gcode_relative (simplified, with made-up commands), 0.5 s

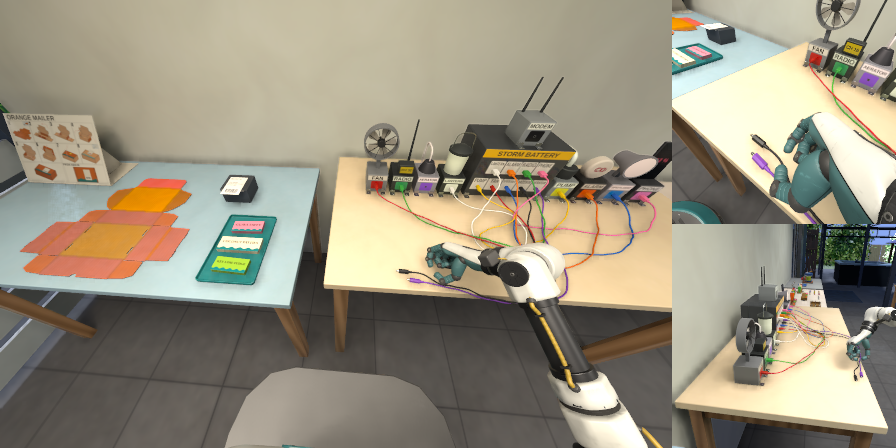R 428 -228 46, -15 45 -88, 95 31 0, 8, tips 18 31 107, 18 64 108, 6 43 74, -10 41 66, -22 39 60. Base. Camera 95 2 582, 67 6 -74, 8 -100 -1

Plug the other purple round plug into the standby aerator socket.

G91 G1 X-7.6 Y-1.9 Z0.7 A-0.1 B0.1 C-18.1 S7.9
